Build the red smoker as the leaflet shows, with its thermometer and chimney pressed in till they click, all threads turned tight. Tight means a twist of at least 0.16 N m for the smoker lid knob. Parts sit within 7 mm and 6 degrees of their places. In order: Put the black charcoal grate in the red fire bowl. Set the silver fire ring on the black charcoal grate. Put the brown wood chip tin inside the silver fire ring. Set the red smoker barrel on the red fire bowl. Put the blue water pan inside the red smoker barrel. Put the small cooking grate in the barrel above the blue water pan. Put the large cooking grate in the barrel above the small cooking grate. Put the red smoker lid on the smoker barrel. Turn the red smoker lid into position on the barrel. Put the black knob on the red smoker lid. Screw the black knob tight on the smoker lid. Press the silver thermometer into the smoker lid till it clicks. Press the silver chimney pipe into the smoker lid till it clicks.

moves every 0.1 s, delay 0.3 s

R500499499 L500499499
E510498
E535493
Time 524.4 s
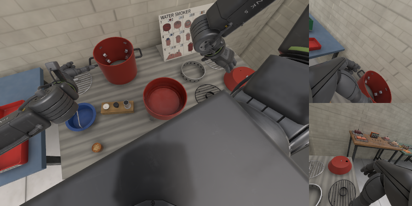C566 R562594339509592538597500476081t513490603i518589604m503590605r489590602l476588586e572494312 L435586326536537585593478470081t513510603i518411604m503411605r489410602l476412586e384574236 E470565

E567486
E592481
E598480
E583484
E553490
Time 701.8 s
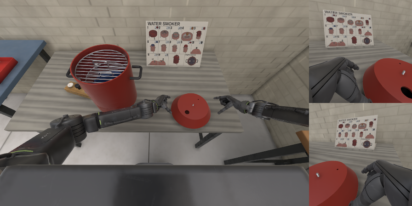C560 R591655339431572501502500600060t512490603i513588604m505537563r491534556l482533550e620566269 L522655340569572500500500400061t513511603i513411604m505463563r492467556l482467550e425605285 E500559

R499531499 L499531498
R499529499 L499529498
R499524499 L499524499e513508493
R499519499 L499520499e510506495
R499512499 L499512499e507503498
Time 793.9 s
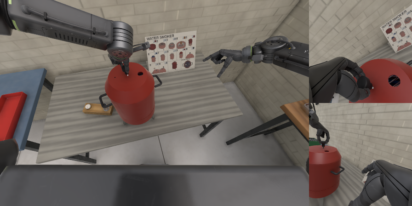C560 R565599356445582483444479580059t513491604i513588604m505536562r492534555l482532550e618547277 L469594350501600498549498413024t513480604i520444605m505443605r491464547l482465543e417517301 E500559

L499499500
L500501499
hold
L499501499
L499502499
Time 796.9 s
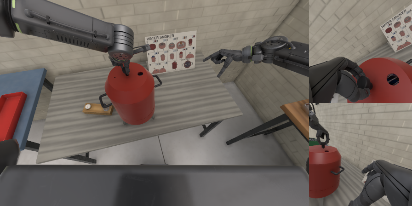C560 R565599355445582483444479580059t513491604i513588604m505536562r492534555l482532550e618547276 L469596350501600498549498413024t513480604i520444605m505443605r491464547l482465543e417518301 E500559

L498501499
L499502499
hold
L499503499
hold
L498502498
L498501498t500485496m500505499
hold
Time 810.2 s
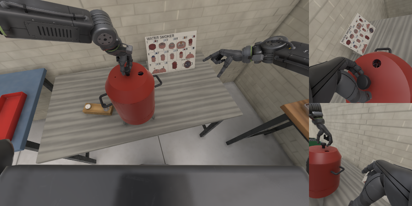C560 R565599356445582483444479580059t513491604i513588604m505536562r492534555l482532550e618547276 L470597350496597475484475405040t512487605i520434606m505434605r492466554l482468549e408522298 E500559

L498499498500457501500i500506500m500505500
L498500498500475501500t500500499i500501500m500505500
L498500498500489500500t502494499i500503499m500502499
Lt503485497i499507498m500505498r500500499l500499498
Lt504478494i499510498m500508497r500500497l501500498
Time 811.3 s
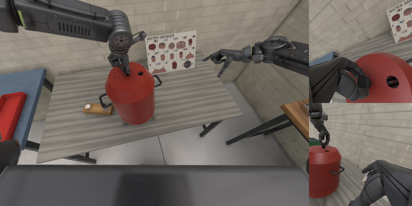C560 R565599356445582483444479580059t513491604i513588604m505536562r492534555l482532550e618547277 L469597350516597482564476427024t511479604i520442606m506443605r492466552l483467547e418519302 E500559

L500499499500517500500r500500498l500500498
L501499499499533500500
L501500499499547499500e480507493
L502500499499556499500r500499499l500499499
L502499499500561499500
L502499498500562500500e478515493
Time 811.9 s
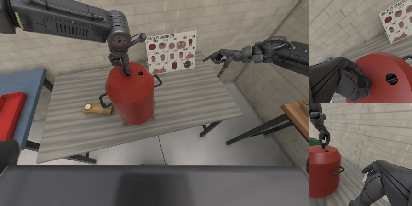C560 R565599356445582483444479580059t513491604i513588604m505536562r492534555l482532550e618547276 L469597350511597478546476414024t513479605i520441606m504444605r492466549l482467544e414520301 E500559

L502500498501563500500
L502500497500563500500t501478493i499514496r500499499l500499499
L501500497500563499500e490522501
L500499497500563500500
L500499497500563499500
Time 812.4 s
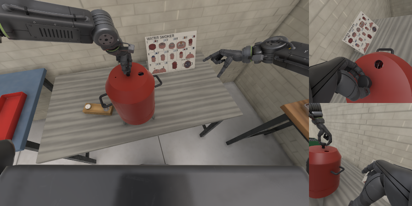C560 R565599355445582483444479580059t513491604i513588604m505536562r492534555l482532550e618547276 L470597350490597477463475411024t513479605i520441606m504444605r492465548l482466543e405526298 E500559

L500499496500563500500
L499499496500563500500t500478493r499499499e510522512
L499500496500564500500e516518514
L499500496500564500500i498512497m500508497e522508515
L499499496500558499500t500490498i499506499m500504499e524499514
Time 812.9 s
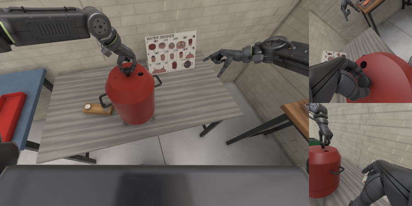C560 R565599355445582483444479580059t513491604i513588604m505536562r492534555l482532550e618547276 L470597350476597493407475475024t513479605i521441606m504444605r492465547l482465543e404536300 E500559

L498499497500548500500t501500500i500499500m500501500r501501500e522497512
L498499498500526500500t501501500m500499500
L499500499500498500500t500501500i500498500m500498500
L499500500500470500500t499502500i500498500m500498500e492493494
L499500501500449500500t500503500i500497500m500497500
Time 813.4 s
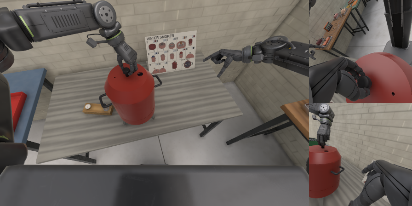C560 R565599355445582483444479580059t513491604i513588604m505536562r492534555l482532550e618547276 L470597349479597513417476551027t513481605i521440606m504443606r492464547l482465543e411537305 E500559

L499499501501436500500t500507500i500494500m500493500r500501501l500500502
L499499501501431500500t500505500i500496500m501494500r500501505l500501502e487477486
L499499501500429499500i499498500l500502505
L498499501500428499500l500501503
L498499501500428499500r499500504e502478493
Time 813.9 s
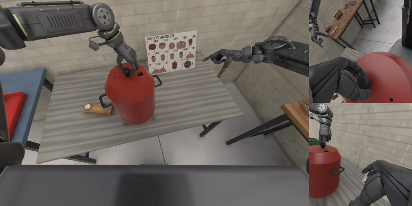C560 R565599355445582483444479580059t513491604i513588604m505536562r492534555l482532550e619547276 L470597350475597500403475501038t513486605i521435606m504437606r492466547l482465543e407532300 E500559

L498499500501428499500r499500504l501500503e504488498
L498499500501428499500r500500502l501500501
L497499501501428499500t500498500i500502500m500501500r500500501l501500502
L497499500501428499500t500494500i500506500m500506500r500500501
L497499500501428500500
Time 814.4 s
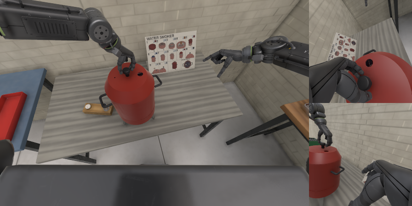C560 R565599356445582483444479580059t513491604i513588604m505536562r492534555l482532550e618547276 L469597350484597480442474423041t513488605i520434606m505434606r492466554l482467548e406524297 E500559

L497499499501434501500t500494500i500506500m500506500
L497499498501444501500t500499500i500506500m500506500
L498500498500461500500t500500499i500507499m500506499
L499500498500479500500i500507499m500501499
L499500498t501493499i500503499m500503499
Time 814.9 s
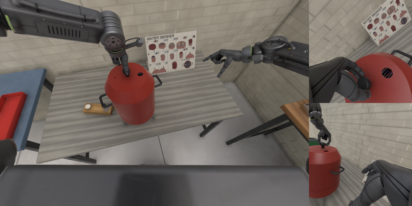C560 R565599356445582483444479580059t513491604i513588604m505536562r492534555l482532550e618547277 L469597350509597477536475410030t512483605i520440606m505440606r492466556l482467550e414519300 E500559

Lt502484497i499504499m500507498r500500498l500500499
L499499497500499500500t502481496i499506498m500509497l500500498
Lt502483496r500500497
Lt502483496i499508498m499510497l500500498
Lt502482495m499510496r500500498l500500498
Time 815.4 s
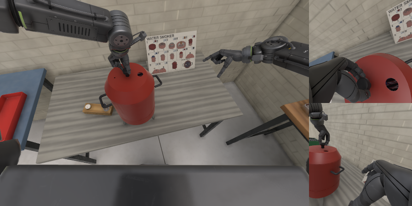C560 R565599355445582483444479580059t513491604i513588604m505536562r492534555l482532550e618547276 L469597350516597482564476427025t512482604i520445605m505443606r492466555l482467549e418519302 E500559

Lt501484496i499507498m499509497r500500498
Lr500500498l501499498
Lr500500498
L499499499500507500500t502481495i498509497m500510496r500500498l500500498
L499499499500518500500t502479494m500511496r500500498l500500498
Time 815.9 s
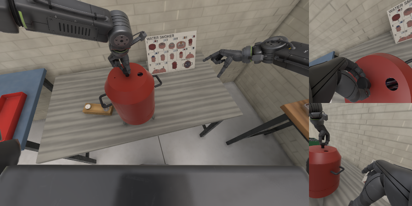C560 R565599355445582483444479580059t513491604i513588604m505536562r492534555l482532550e618547276 L469597350516597482565476428025t513481604i520445605m505443605r492466551l482467546e418519302 E500559

L499499499499533500500t502478494i498510497m500512496r500499498e487503495
L500499499499547500500t500484496i499507498m500508497l500499499
L501500499500556500500m500508497r500499499e477508491
L501500499500561499500t499481495i499508498m500509497
L501499498500563499500t499479494i499509497m500510496r500499499
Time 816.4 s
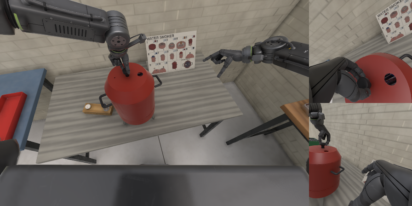C560 R565599355445582483444479580059t513491604i513588604m505536562r492534555l482532550e618547276 L469597350511597478546476415024t514481605i520445605m505444605r492466548l482466543e416519301 E500559

L500499498500563499500t499478493i498510497m500511496e480517494
L500499498501563499500i498510497
L500499498501563499500t498478494
L500499498501563499500
L499499498500563500500e499524507
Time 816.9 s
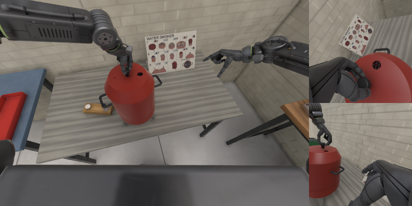C560 R565599355445582483444479580059t513491604i513588604m505536562r492534555l482532550e618547276 L470597350488597478455475414024t514481605i520445605m505444605r492464547l482465543e405525298 E500559

L499500497500564500500
L499500497500564500500
L499500497500564499500e515520514
L498500497499563499500t498480494m500511496e521511515
L498499497499558499500t498490498i499505499m500505498e524499514
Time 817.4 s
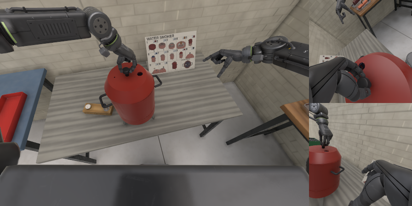C560 R565599356445582483444479580059t513491604i513588604m505536562r492534555l482532550e618547277 L470597350475597494407475474024t514481605i520445605m505443606r492464547l482465543e404534299 E500559

L499499498499549500500t500501500i500499500m499500500
L499499499500526500500m500499500
L500500499500499500500t500501500i500499500m500499500e503496501
L499500500500470500500t499502500i500498500m500498500e492492494
L499500500500449500500t499503500i500497500m500496500
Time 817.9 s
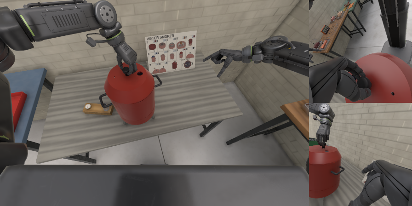C560 R565599356445582483444479580059t513491604i513588604m505536562r492534555l482532550e618547277 L470597349479597513417476551027t515483605i520443606m505443606r492464547l482465543e410537304 E500559

L499500501500436500500t499506500i500491500m500492500r500501503l500502502e484482486
L499499501500431499500t499504500i500493500m500494500l500502504
L499499501500429499500t499501500r500502504l500501504
L499499501500428499500r500501505
L499499501500428499500e502478493
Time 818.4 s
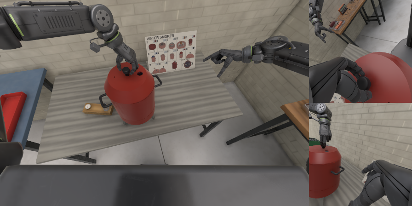C560 R565599355445582483444479580059t513491604i513588604m505536562r492534555l482532550e619547276 L470597350474597500403474501039t514487605i520436606m505436606r492465549l482466544e408533301 E500559

L498498501501428499500l500500501e504488498
L498499500501428499500r500500502l501501502
L497499500501428499500t500498500i500501500m500501500l501500503e514493506
L497499500501428500500t500494500i500506500m500506500e518497510
L497499500501428500500l500500501
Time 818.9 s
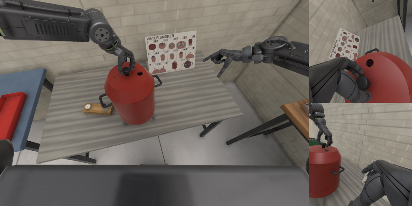C560 R565599356445582483444479580059t513491604i513588604m505536562r492534555l482532550e618547276 L469597350486597478450474417041t513487605i520434606m505434606r492466554l482467548e406523297 E500559

L497499499501434500500t500494500i500506500m500506500e525496512
L497500498501444500500t500494499i500506499m500501499
L498499497500461501500t500494499i500504500
Lm500504499
L498499497500491500500t502489497i498506499m500509498r500500498l500500498
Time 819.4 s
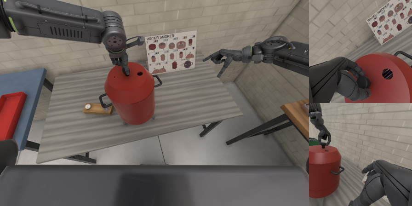C560 R565599355445582483444479580059t513491604i513588604m505536562r492534555l482532550e618547276 L469597350513597479550475417028t513481605i521441606m505439606r492467556l482467550e415520301 E500559

L498500498t502486496i498509497m500511497
Lt502486496r500500497l501500498
Lt501483496i499509498l501500498
Lt502481494i498509498m500511497r500500498
Lt501484495i498508498m500509497r500500498l500500498
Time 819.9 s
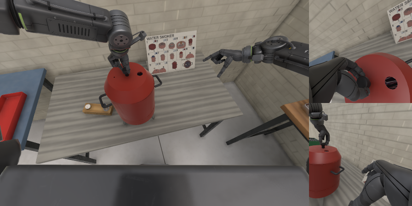C560 R565599355445582483444479580059t513491604i513588604m505536562r492534555l482532550e618547276 L469597350516597482565476428025t513479604i520442605m505440605r492467554l482467548e417520302 E500559

Lt501485496r500500498l500500498
L499499498500502500500t501486496i499507498r500500498
L499499498500511500500r500500498l500500498
L500499498499522500500r500500498l500499498
L501499499499538500500r499499498e485503494
L501499499500550500500t500485496i499508498
L502499499500558500500t500483495i499509498l500499499
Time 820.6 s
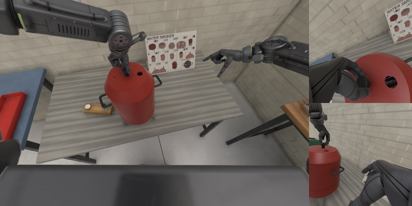C560 R565599355445582483444479580059t513491604i513588604m505536562r492534555l482532550e618547276 L469597350514597480557476422025t514479604i520442605m505440605r492467549l482467544e416521302 E500559

L502499498500562500500t500486496i499508498m500508498r500499499e478512492
L502499498500563499500t500485496
L501499498500563499500r500499499l500499500
L501499498501563499500t500486496r500499500e487519498
L501499498501563500500t500485496r500499500
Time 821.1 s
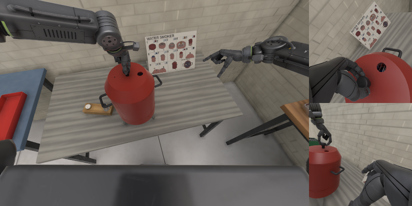C560 R565599355445582483444479580059t513491604i513588604m505536562r492534555l482532550e619547276 L470597350497597475492475404025t514479604i521442605m505440605r492466547l482466543e409523299 E500559

L501499497501563500500t500482495i498509498m500509497
L501499497500563500500t500480494i498510498m499510497
L500499497500563499500t500479493e506523510
L500499497500563499500i499510497
L500499497500564499500
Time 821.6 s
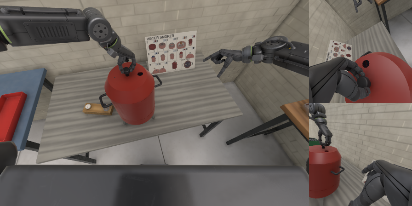C560 R565599356445582483444479580059t513491604i513588604m505536562r492534555l482532550e618547276 L470597350478597487419475448025t514479604i520442605m505441605r492464547l482465543e403531298 E500559

L500499496500563500500t499483495i499508498m501508497e523505515
L500499496500555500500t500494499i499503500m500503499e525495514
L500499496500544500500t500501500i500499500m500499500e522495512
L500499497500518501500i500499500e511498506
L500499499500490501500t499501500i500498500m500498500
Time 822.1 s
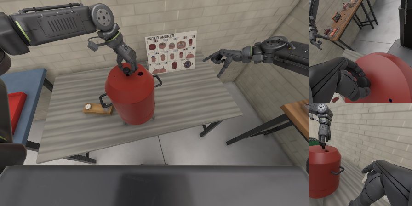C560 R565599355445582483444479580059t513491604i513588604m505536562r492534555l482532550e619547276 L470597349477597509408476532025t514479604i520442605m505441605r492464547l482465543e407539302 E500559

L499500500500463501500t499501499i500497500m500497500e490492493
L499500501500444500500t499504499i500494500m500494500r500500501l500500501
L499499501500434500500t499505500i500494500l500502502e485480486
L499499501500430499500t499504500r500502505l501503503
L499499501500429499500m501499500r500501503l500501503e496470488
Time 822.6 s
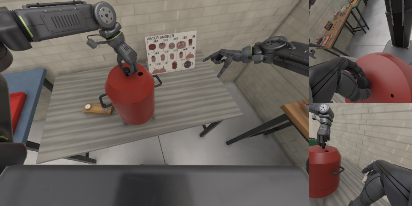C560 R565599355445582483444479580059t513491604i513588604m505536562r492534555l482532550e618547276 L470597349476597506406475524033t514483604i520438605m504437605r492464548l482465543e408535302 E500559

L499499501500428499500t499500500l500500503e501471491
L498499501500428499500r500500502l500500502e505477495
L498499500501428499500e505489499
L497499500501428499500l500500501
L497499500501428500500t500498500i500503500m500503500r500500503l501500502
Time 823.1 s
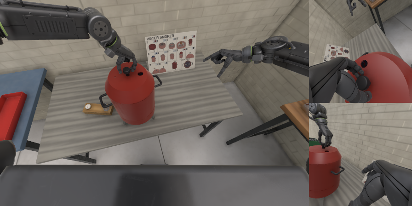C560 R565599355445582483444479580059t513491604i513588604m505536562r492534555l482532550e618547276 L470597350480597484425474440040t513487604i520434605m505434605r492466551l482467547e406526298 E500559

L497499500501428500500t500495500i500505500m500505500
L497499499501429500500i500505500m500505500e529489511
L498499499501437500500t500496500i500506500m500505500
L497499498501449500500t500496500i499500500m500500499
L498499498500467500500t500496500m500499500
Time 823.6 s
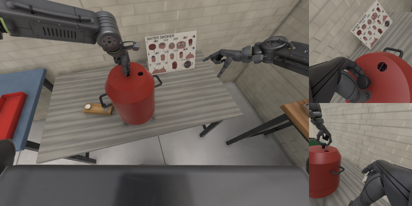C560 R565599356445582483444479580059t513491604i513588604m505536562r492534555l482532550e618547276 L469597350503597475514475404034t513484604i520437606m505438605r492466555l482467550e410521299 E500559

L498499497500483500500t500496500i500498500
Lt500498500i500503500m500501500
Lt501491498i500507499m500505499r500500499l500500499
Lt501484495i499511498m499509497r500500497l500500498
L499500499t502480494i499511497m499510497
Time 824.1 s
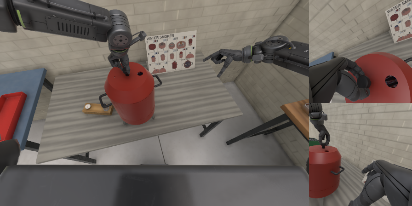C560 R565599355445582483444479580059t513491604i513588604m505536562r492534555l482532550e618547276 L469597350516597481564475427029t513480605i520438606m505438606r492466555l483467550e418518302 E500559

Lt502479493i499512497m500510497r500500498l500500498
L499500499500500500500r500500498l501500498
Lt501486496i499508498m500506498r500500498
L499500499500502500500r500500498l500500498
L500500500500512500500r500500498l500500498
L500500500500525500500r500500498e491501497
L501500500500540500500
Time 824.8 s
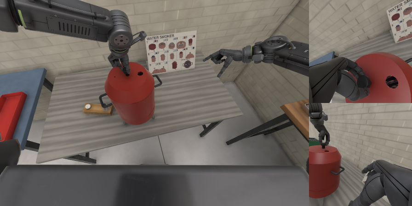C560 R565599356445582483444479580059t513491604i513588604m505536562r492534555l482532550e618547276 L469597350516597482564476427025t513478604i521441605m505441605r492466551l483467546e418518302 E500559

L501500500500552500500t502485496m500505499r499499498l500499499
L502500500500559500500e476512492
L502500499500562499500t502484495m500506498l500499499
L502500499501563499500t502482495i498509498m500507498r500499499l500499499e479515493
L502500498501563499500t502480494i498511498m500508498
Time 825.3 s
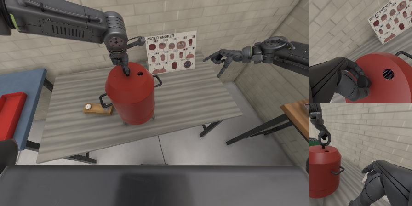C560 R565599356445582483444479580059t513491604i513588604m505536562r492534555l482532550e618547277 L469597350507597477531475408025t512479604i520441605m505441605r492466549l482467544e414520300 E500559

L502500498501563500500t502482495i499510498m500507498r500499499
L502500497500563500500t502480494i499511498m500508498
L501500497500563500500t502479493i499511497
L501500496500563499500e501525508
L500500496500563499500e507523511
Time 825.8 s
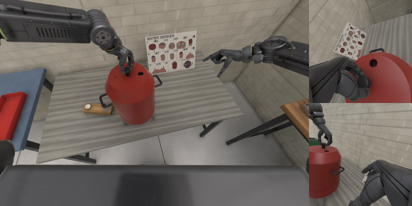C560 R565599356445582483444479580059t513491604i513588604m505536562r492534555l482532550e619547277 L470597350486597480447476419025t513479604i520441605m505441605r492465547l482465543e405526298 E500559

L500500496500563500500e513519513
L500500495500563500500e518517515
L499500495499561500500t501485496i499508498m500506498e522510515
L499500496499554500500t500496499i500502499m500502499e523504514
L499500496499540500500t500501500i500499500m500499500e520499511
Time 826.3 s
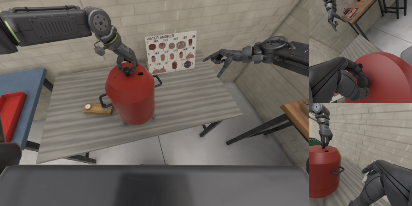C560 R565599355445582483444479580059t513491604i513588604m505536562r492534555l482532550e618547276 L470597350476597499403476492025t513478604i520441605m505441605r491464547l482465543e405536300 E500559

L499500498500512500500t500501500i500498500m500498500
L499500499500484500500t500501500i500498500m500498500
L499499500500458500500t500501500i500497500m500497500
L499499501500442500500t500506500i500494500m500494500r500500501l500500501e483486487
L499499501500433500500i500496500m500496500r500501503
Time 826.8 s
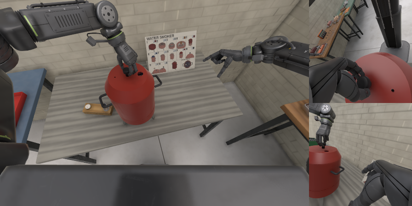C560 R565599355445582483444479580059t513491604i513588604m505536562r492534555l482532550e618547276 L470597349480597513419476554029t513481604i520440605m505440605r491464547l482465543e411537305 E500559

L499499502501430500500t500504500l500502504
L499499501501428499500m501499500r500501505l500501503e496470488
L499499501501428499500l501502503e501472491
L499499500500428499500r500500503l501501503e504479495
L498499500500428499500
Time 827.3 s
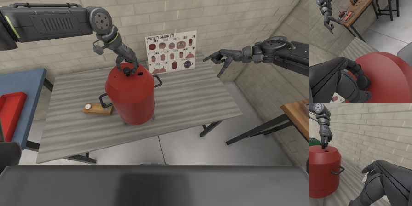C560 R565599355445582483444479580059t513491604i513588604m505536562r492534555l482532550e619547276 L470597350475597495405475481039t513487605i520434605m505435605r492465549l482466545e406532300 E500559

L497499501501428499500r500500502e511492504
L497499501501428499500t500496500i500503500m500503500l500500501
L497499500501428500500t500495500i500505500m500505500
L497499499501430500500t500495500e528491512
L497499498501439500500t500495500i500505500m500505500
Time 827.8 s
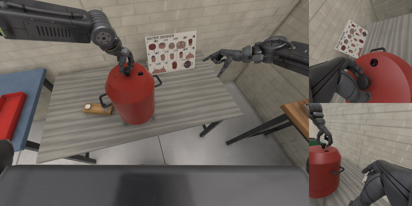C560 R565599356445582483444479580059t513491604i513588604m505536562r492534555l482532550e618547276 L469597350491597476469475409040t513487604i520434605m506434605r492466554l482468549e407522298 E500559

L498499498501452500500t500496500i500505500m500505500
L498499498500470501500t500501500i500505500m500505500
Lt501498500i499500500m499500500
Lt502489498i499503499m499503499
L499500498500499500500t503481495i499507498m500506497r500500498l501499498
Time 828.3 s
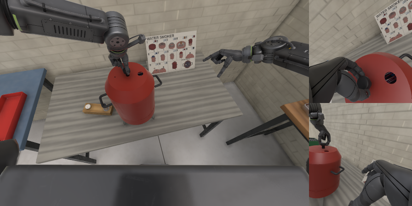C560 R565599356445582483444479580059t513491604i513588604m505536562r492534555l482532550e618547276 L469597350514597480555476420028t512482605i520441605m506441605r492466555l482468550e416520301 E500559

Lt503477493i499509497m500509496
Lt503479494i499510498m500509497r500500498
Li499511497m500509497r500500498l500500498
Lr500500498
Lt502479493r500500498l500500498
